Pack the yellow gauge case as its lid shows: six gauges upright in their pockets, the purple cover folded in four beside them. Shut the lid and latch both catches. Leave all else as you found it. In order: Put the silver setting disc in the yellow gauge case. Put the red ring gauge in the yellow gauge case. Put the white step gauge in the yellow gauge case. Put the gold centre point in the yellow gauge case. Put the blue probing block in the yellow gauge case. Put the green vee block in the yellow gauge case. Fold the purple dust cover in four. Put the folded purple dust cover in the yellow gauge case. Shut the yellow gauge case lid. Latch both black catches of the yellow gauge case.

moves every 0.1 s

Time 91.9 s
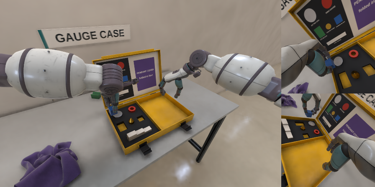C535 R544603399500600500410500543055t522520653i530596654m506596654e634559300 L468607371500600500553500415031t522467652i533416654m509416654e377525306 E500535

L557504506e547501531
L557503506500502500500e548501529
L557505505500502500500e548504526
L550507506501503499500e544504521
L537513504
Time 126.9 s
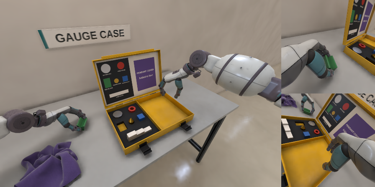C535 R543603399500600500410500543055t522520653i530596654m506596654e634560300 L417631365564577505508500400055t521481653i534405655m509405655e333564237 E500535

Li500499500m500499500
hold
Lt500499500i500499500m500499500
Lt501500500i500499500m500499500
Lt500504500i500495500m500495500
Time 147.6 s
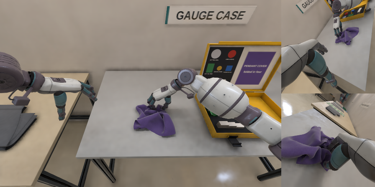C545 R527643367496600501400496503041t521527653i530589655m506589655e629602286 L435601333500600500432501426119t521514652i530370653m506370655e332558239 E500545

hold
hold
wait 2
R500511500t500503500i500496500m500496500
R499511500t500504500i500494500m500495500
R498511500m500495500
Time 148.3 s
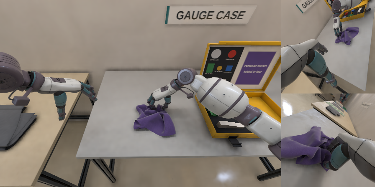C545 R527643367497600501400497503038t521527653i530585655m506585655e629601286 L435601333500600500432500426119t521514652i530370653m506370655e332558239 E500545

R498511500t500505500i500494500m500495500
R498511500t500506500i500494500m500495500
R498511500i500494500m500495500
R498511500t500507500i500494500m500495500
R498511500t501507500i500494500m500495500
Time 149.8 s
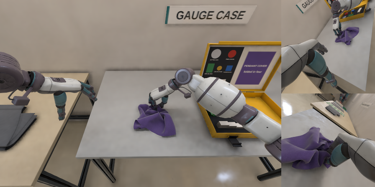C545 R524643367497600501400497503000t521541654i530561654m506562655e627602288 L435601333500600500432501426119t521514652i530370653m506370655e331558239 E500545

Rt502524492i499486494m500492496
R498509500t504537485i498479490m501488494
R498497500t505542482i498477488m501488493e502497500
R498482500m501490494e504491503
R499464501i497476488
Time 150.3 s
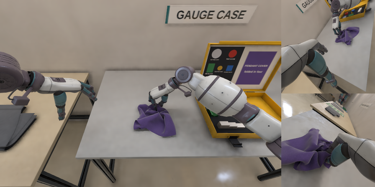C545 R523638366496600500400496503000t520544653i531561654m504557652e628600288 L435601332500600500432500426119t521514652i530370653m506370655e332558238 E500545

R500453500500501501500m503492496
R499450498500501501500
R497450498500502502500m502491495
R494448497501503504500
R492445496501504506500e505484505
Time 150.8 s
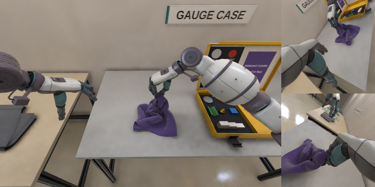C545 R522612365492600502401492506000t521544653i531560654m510559653e630593292 L435601333500600500432500426119t521514652i530370653m506370655e332558239 E500545

R491444493501505507500e506484504
R490443493501505507500
R489444492501505507500
R489444494501505507500
R489445494501506508500 L500501500
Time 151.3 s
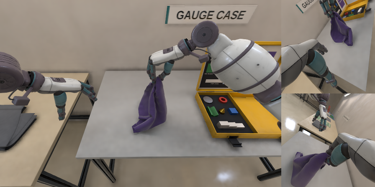C545 R516583362481598505403480515000t521544653i531560654m510559653e631585295 L435601333500600500432500426119t521514652i530370653m506370655e332558239 E500545

R489444493502506508500
R490444492502506508500e501483508
R489443492502505508500e500481509
R489444493501505508500
R489444493501505507500
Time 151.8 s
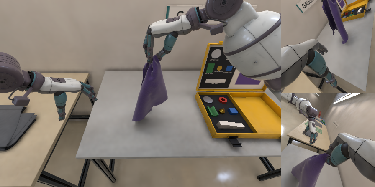C545 R510554358469594511408467523000t521544654i531560654m510559653e631577299 L435601333500600500432500426119t521514652i530370653m506370655e332558239 E500545

R489445493502506507500
R489444493502506508500
R490444493502506508500
R490444493502505508500
R489444492502505508500e493475513
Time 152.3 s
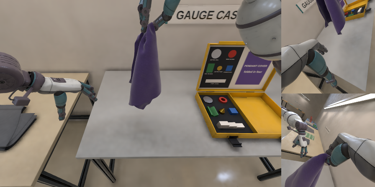C545 R504526354458589517416455530000t521543654i531560654m510559653e627567306 L435601333500600500432500426119t521514652i530370653m506370655e331558239 E500545

R489446493502505507500
R491454494501505506500
R493465495501504505500
R497482498
hold
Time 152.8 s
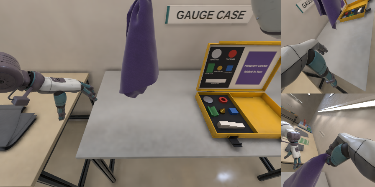C545 R501507352453586521422449535000t521543654i531560654m510559653e624556311 L435601332500600500432500426119t521514652i530370653m506370655e332558239 E500545

R501500501
hold
hold
hold
hold
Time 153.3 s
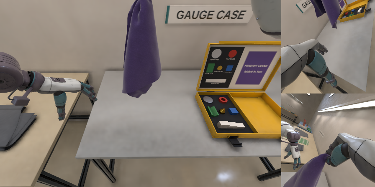C545 R501508352453586521422448535000t521543654i531560654m510559653e624556311 L435601332500600500432500426119t521514652i530370653m506370655e332558239 E500545

R500500500
hold
hold
hold
hold
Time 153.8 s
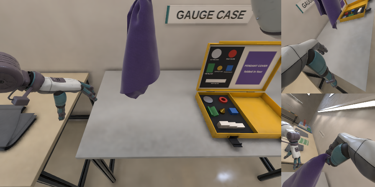C545 R501508352453586521422448535000t521543654i531560654m510559653e624556311 L435601332500600500432500426119t521514652i530370653m506370655e332558239 E500545

hold
hold
hold
hold
hold
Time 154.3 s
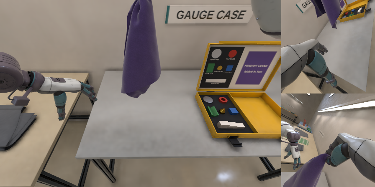C545 R501508352453586521422448535000t521543654i531560654m510559653e624556311 L435601332500600500432500426119t521514652i530370653m506370655e332558239 E500545

hold
hold
hold
hold
hold
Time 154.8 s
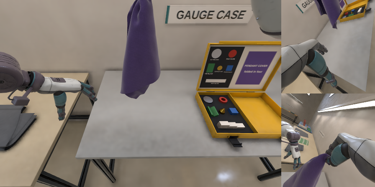C545 R501508352453586521422448535000t521543654i531560654m510559653e624556311 L435601332500600500432500426119t521514652i530370653m506370655e332558239 E500545

hold
hold
hold
hold
hold
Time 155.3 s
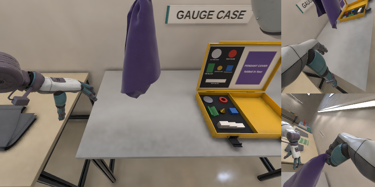C545 R501508352453586521422448535000t521543654i531560654m510559653e624556311 L435601332500600500432500426119t521514652i530370653m506370655e332558239 E500545

hold
hold
hold
hold
hold
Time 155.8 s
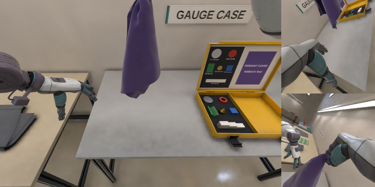C545 R501508352453586521422448535000t521543654i531560654m510559653e624556311 L435601332500600500432500426119t521514652i530370653m506370655e332558239 E500545

hold
hold
hold
hold
R492511500 Lt500497501i500505501m500501500
R484524500 Lt500493502i500508502m500504500
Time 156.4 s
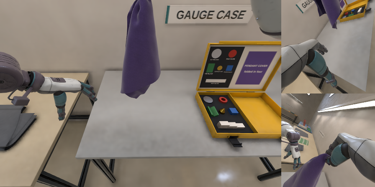C545 R500509352453586521422448535000t521543654i531560654m510559653e624557311 L435601332500600500432500426119t521513652i530372654m506370655e331558239 E500545

R475537500 Lt500490501i500510501m500508500
R471543500 Lt500490501i500511500m500510500
R468547499 Lt500490500i500510500m500511500
R469548499 Lt500490500i500509500m500511500
R471548499 Lt500491500i500510500m500511500
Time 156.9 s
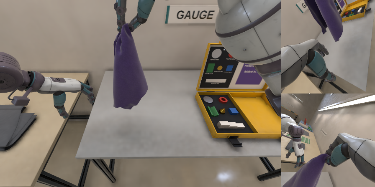C545 R486530352453586521422449535000t521543654i531560654m510559653e618570312 L435601332500600500432500426090t522497654i530388655m506385655e332558239 E500545

R476550499e493529494 Lt500491500i500510500m500511500
R489552499e503530486 Lt500491500i500510500m500511500
R504553499e514531477 Lt500491500i500510500m500511500
R519552499500500500500 Lt500492500i500510500m500511500
R528548500500499499500 Lt500491500i500505500m500510500
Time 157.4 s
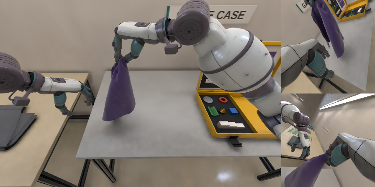C545 R483556352453586521422448535000t521543654i531560654m510559653e621585303 L435601332500600500432500426060t522484654i530404655m506402655e332558238 E500545

R534545500499498497500 Lt500491500i500505500m500505500
R536543500498498495500 L499500501500501501500t500501500m500501500
R537541500497498493500 L494503506500504500500t500494499i500508499m500504499
R537541501496498492500 L489506512500508500500t500499500i500501500m499502500
R537541501496498491500 L482509519500513499500t500496499i500501499
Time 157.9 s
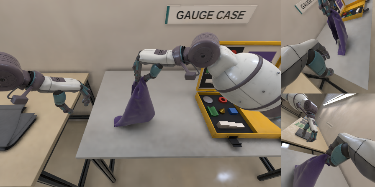C545 R501579352460590517417456534000t521543654i531560654m510559653e636589287 L433602335500600501428500430044t522476653i530412654m506410654e332558239 E500545

R537541501497497491500 L479511523500516499500t500499500i500497500m500499500
R538540501497497492500 L478512526500518499500
R538541501497497492500 L482513526500518499500
R538541501496498492500 L489513526500518499500
R538541500496498491500e516493481 L498513526501518499500
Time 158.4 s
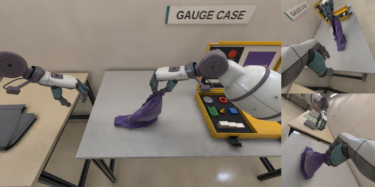C545 R520600352472595511410470532000t521543654i531560654m510559653e646589275 L424608347502600501411502455045t522475653i530410654m506409654e335566246 E500545

R538540500497498491500 L509514527501518500500
R538540500497497492500 L519514527500517500500
R538541501497497492500 L529514527500517501500
R538541501497497492500 L537514526500517501500
R537541500497498492500 L542514525500516501500e535522549
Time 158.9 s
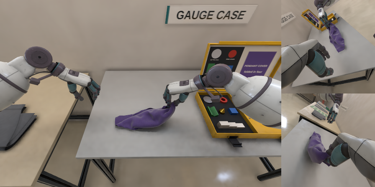C545 R540620352485599505405484528000t521544654i531560654m510559653e652587266 L435615360503600500401503484045t522475653i530410654m506409654e348581267 E500545

R537539500497498492500 L542513524500515500500e535517545
R531532500498498493500 L535510519500512500500
R523523501498498494500 L526507513500509500500
R512513499 L513504507
hold
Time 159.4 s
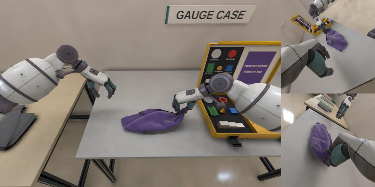C545 R554635352495600501404495526000t521544654i531560654m510559653e654586261 L450620369503600499400503503045t522475653i530410654m506409654e361588283 E500545

L499500500501500500500
R499499500
hold
hold
hold
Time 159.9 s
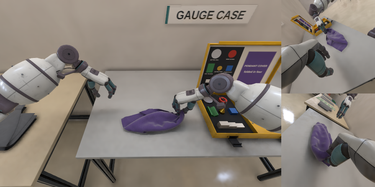C545 R554635352496600501404495526000t521544654i531560654m510559653e654586262 L450620369503600500400503503045t522475653i530410654m506409654e361588283 E500545

R501500501 L500500501
hold
hold
L501500500
hold
hold
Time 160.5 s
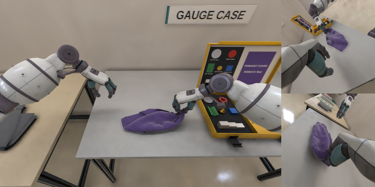C545 R554635352496600501404495526000t521544654i531560654m510559653e654586262 L451620369503600500400503503045t522475653i530410654m506409654e362588284 E500545

R492489503 L497500503500500499500
R484476506 L494500506500501498500
R475463510 L492500509500501497500
R470457511e486495530 L492501509500501497500
R468453512e484493534 L492500510500501497500
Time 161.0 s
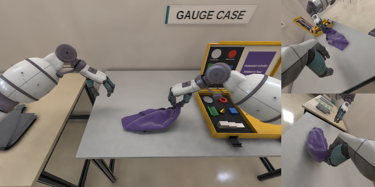C545 R546622356495600501404495526000t521544654i531560654m510559653e650586270 L448620372506600500400506504045t522475653i530410654m506409654e362588284 E500545

R468453512e481492535 L491500511500501496500
R468453513 L490499512499502495500
R468453513 L488500514499502495500
R467455515500501500500 L487501515500502495500
R466457519500501501500 L487501515500502496500
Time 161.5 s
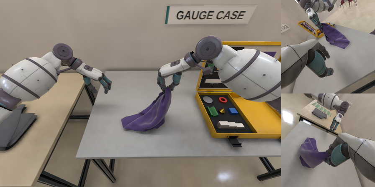C545 R529599362496600501404496526000t521544654i531560654m510559653e639582289 L443621379515599499401515507045t522475653i530410654m506409654e364589286 E500545

R464461524501501501500 L488500515500502496500
R464467529501502502500 L488500515500501495500
R463474534501503502500e465489536 L488500515500501495500
R463480538501503503500e464490533 L488500514500502495500
R464485542502503503500e462492531 L490500513500502496500
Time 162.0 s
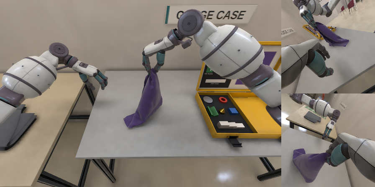C545 R511583377493600502405493529000t521544654i531560654m510559653e621576307 L437620386523597498403523510045t522475653i530410654m506409654e368590290 E500545

R465488544502503503500e461493528 L490500511500501497500
R465491544502504503500e461493526 L492500509500501497500
R466491543502504504500e462492523 L493499508500501498500
R472493536503503503500 L494500507500501498500
R479494528503502502500 L495500507500501498500
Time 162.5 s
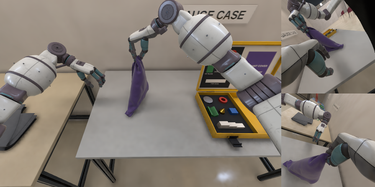C545 R494577398488599503407487534000t521544654i531560654m510559653e602572320 L434620391528596497405528512045t522475653i530410654m506409654e371589293 E500545

R489497515
R497499506501501501500
hold
R501500499
hold
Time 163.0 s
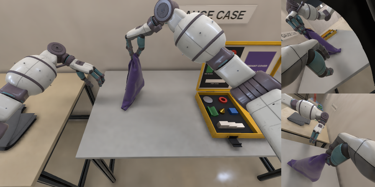C545 R490576402486599505408485535000t521544654i531560654m510559653e598571322 L433620392529596497405529513045t522475653i530410654m506409654e371589294 E500545

hold
hold
hold
L500500500
hold
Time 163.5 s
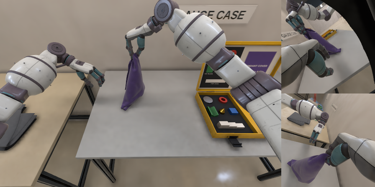C545 R490577402486599505408485535000t521544654i531560654m510559653e598572322 L433620392529596497405529513045t522475653i530410654m506409654e372589294 E500545

hold
hold
hold
hold
hold
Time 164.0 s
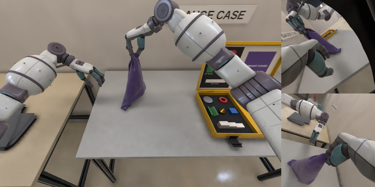C545 R490577402486599505408485535000t521544654i531560654m510559653e598572322 L433620392529596497405529513045t522475653i530410654m506409654e372589294 E500545

hold
hold
hold
hold
hold
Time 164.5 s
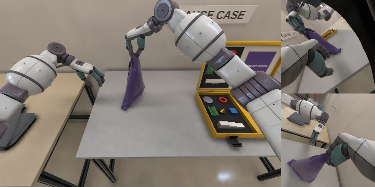C545 R490577402486599505408485535000t521544654i531560654m510559653e598572322 L433620392529596497405529513045t522475653i530410654m506409654e372589294 E500545

hold
hold
hold
hold
hold
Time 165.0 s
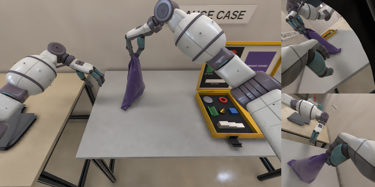C545 R490577402486599505408485535000t521544654i531560654m510559653e598572322 L433620392529596497405529513045t522475653i530410654m506409654e372589294 E500545

hold
hold
hold
hold
hold
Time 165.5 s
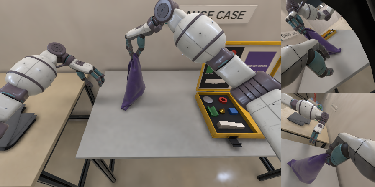C545 R490577402486599505408485535000t521544654i531560654m510559653e598572322 L433620392529596497405529513045t522475653i530410654m506409654e372589294 E500545

hold
hold
hold
hold
hold
hold
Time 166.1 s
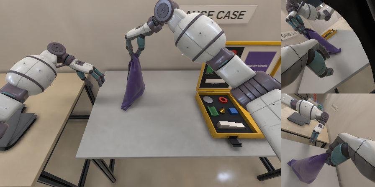C545 R490577402486599505408485535000t521544654i531560654m510559653e598572322 L433620392529596497405529513045t522475653i530410654m506409654e372589294 E500545

R511509503
R524518506
R536530507
R541536505
R542542502
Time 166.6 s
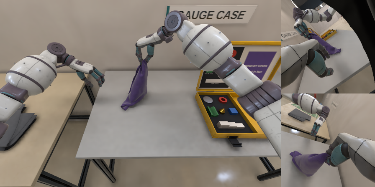C545 R505589404486599505408485535000t521544654i531560654m510559653e605577317 L433620392529596497405529513045t522475653i530410654m506409654e372589294 E500545

R540543500
R536542497499499499500e523515480
R533541495499498498500 L502500500
R531539494499497497500 L513501503500499503500
R529540492499497497500 L528503506500497506500
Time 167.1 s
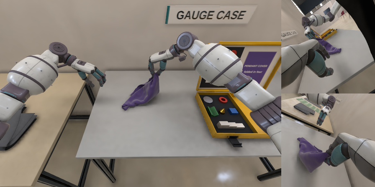C545 R522610403489599504406488533000t521544654i531560654m510559653e616586307 L436621392527596497404527512045t522475653i530410654m506409654e372589294 E500545

R528539492499497496500 L544504509501496509500e513497514
R529539492499497496500 L553505511501496511500e518496518
R528539491498497497500 L557505512501496512500e523495522
R527539491498497497500 L556506511501496512500
R523534493499497497500 L547504510501496510500
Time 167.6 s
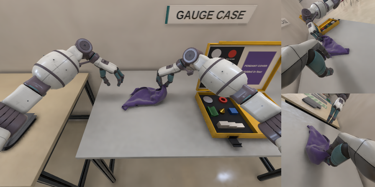C545 R536630398494600502404494528000t521544654i531560654m510559653e622592299 L461623398508600499400508505045t522475653i530410654m506409654e382588304 E500545

R519526495499498497500 L534503507501497507500
R511516496 L518502504501498504500
hold
hold
hold
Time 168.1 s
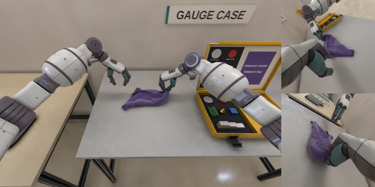C545 R540635397496600501404496527000t521544654i531560654m510559653e624594297 L468624399502600500400502503045t522475653i530410654m506409654e388587308 E500545

hold
L504501500500496500500t500499500
L507502501500490500500
L511503501500485500500t500494499i500503500m500501500
L513503502501482500500t500499500i500501500
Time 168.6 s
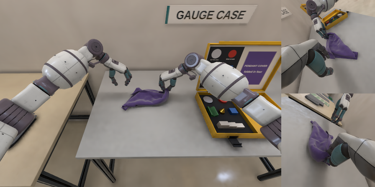C545 R540635397496600501404496527000t521544654i531560654m510559653e624594296 L471625400502600500401502488041t522472653i530411654m506409654e387588306 E500545

L515504502501481500500t500497500i500501500
L514505502500481500500t500491498i500506499m500503499e494504494
L514504502500481500500t500501500i500501500m500502500e495503495
L514503503501481500500e496503495
L515504502501480500500
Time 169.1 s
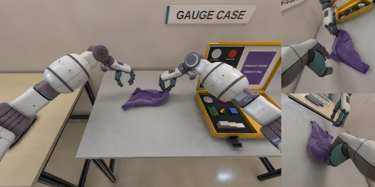C545 R540635397496600501404496527000t521544654i531560654m510559653e624594297 L478627401502600501410502456039t522471653i530413654m506412654e385590304 E500545

L515504502501480500500
L514505502501481500500
L514504503501481500500
L514504502501480500500
L515504502500480500500
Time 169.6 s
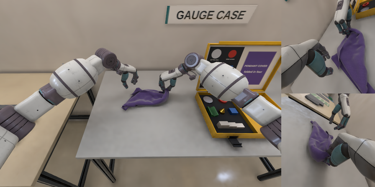C545 R540635397496600501404496527000t521544654i531560654m510559654e624594296 L485629402502600502431503428040t522472653i530412654m506412654e386593303 E500545

L515504502500481500500
L515504502501482500500
L511504502501484501500
L509503501501488501500
L505501501
